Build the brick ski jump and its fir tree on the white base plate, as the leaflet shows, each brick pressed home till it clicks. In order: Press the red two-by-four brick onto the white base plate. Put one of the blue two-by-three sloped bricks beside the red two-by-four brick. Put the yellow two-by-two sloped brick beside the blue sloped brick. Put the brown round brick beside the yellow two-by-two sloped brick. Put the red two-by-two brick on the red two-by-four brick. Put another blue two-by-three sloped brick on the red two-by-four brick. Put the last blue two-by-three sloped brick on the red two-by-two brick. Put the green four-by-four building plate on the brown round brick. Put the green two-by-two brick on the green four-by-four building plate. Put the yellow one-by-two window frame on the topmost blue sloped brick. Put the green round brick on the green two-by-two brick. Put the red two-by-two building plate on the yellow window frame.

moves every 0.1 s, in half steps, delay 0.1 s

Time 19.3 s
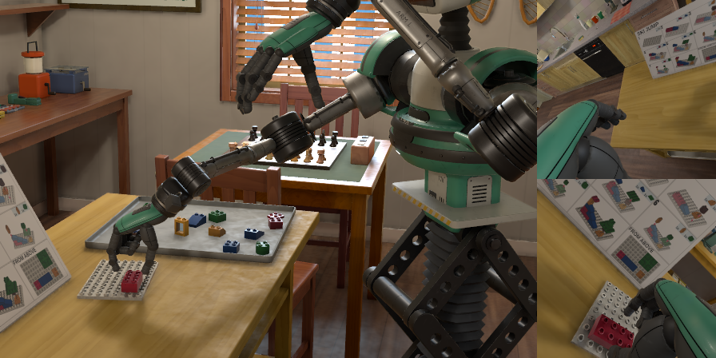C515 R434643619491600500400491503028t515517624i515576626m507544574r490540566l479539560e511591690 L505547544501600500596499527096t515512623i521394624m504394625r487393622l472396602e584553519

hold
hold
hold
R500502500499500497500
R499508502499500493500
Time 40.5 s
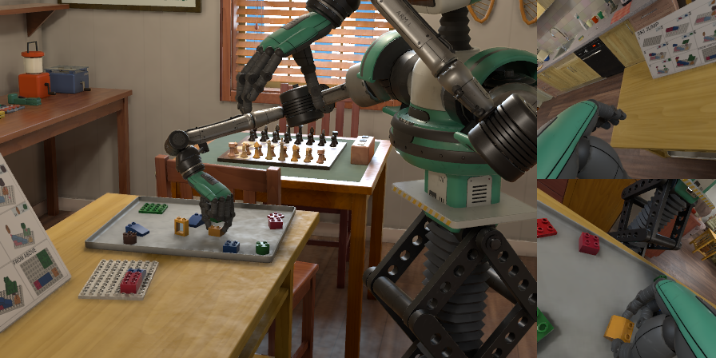C515 R471650705500600500591500458014t515527624i515568625m507544572r490540564l479539558e521582740 L504547544501600500596499527096t515512623i521394624m504394625r487393622l472396602e584553519

Rt502522493i503479493m500500497r500500497l501501497
Rm500500497r500500497
Rm500500497r500500497l500500498
Rm500500497r500501497l500500498
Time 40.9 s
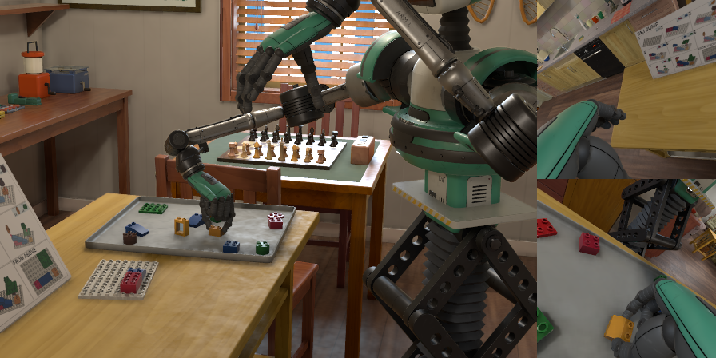C515 R471650705500600500591500458014t515527624i516568625m507544568r490540560l479540554e521582740 L505547544501600500596499527096t515512623i521394624m504394625r487393622l472396602e584553519

hold
R500498500t503521493m500500497r500501498l500501498
R499488497
R498478495500504500500
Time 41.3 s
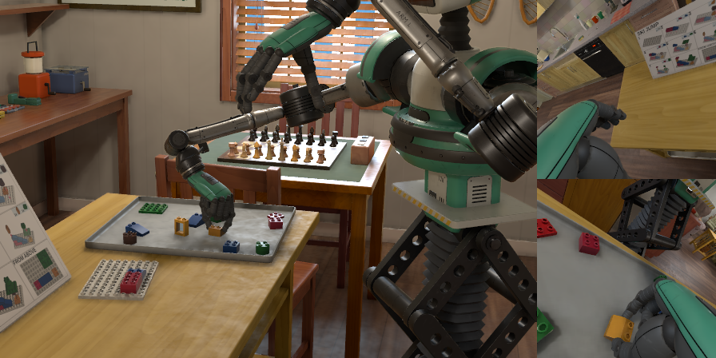C515 R471650705500600500591500458014t515527624i516568625m507544565r490541557l479540552e521582740 L505547544501600500596499527096t515512623i521394624m504394625r487393622l472396602e584553519

R491472488500516500500m500501498r500501499l500501499
R486472481500528500500e495486504
R482480474500536500500e496492503
R483490472500538500500r499501499
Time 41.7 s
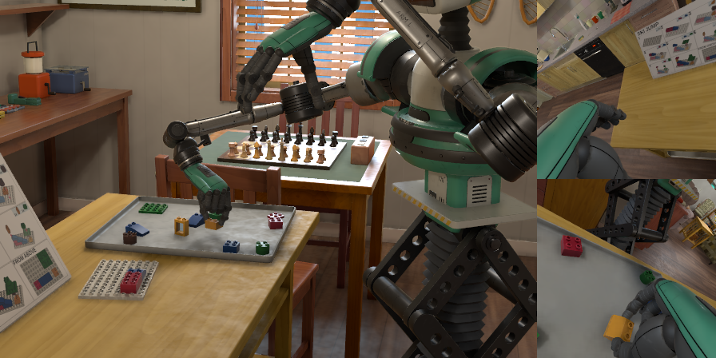C515 R469644702500600500584500446014t516527624i516568625m507545563r490542556l478541551e521580741 L505547544501600500596499527096t515512623i521394624m504394625r487393622l472396602e584553519

R483496472500538500500
R482498474500538500500
R482500474498538499500
R482498474497536501500
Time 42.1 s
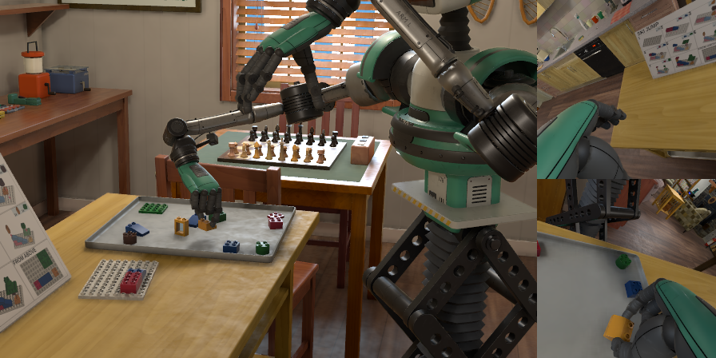C515 R465644696501600501566500425014t516527624i516568625m507545563r490542556l478542551e521580741 L505547544501600500596499527096t515512623i521394624m504394625r487393622l472396602e584553519

R482498474499536502500
R484498475501538503500
R484498475499538502500
R481498476499538502500
